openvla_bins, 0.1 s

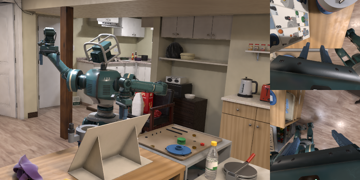R -579 -178 1838, -5 98 18, -98 -8 19, 110. L -71 164 1597, -7 98 17, -55 -18 82, 36. Base. Camera 652, 5 -98 -18

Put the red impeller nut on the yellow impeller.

128 128 128 128 128 128 255 145 131 137 129 118 126 83 128 128 128
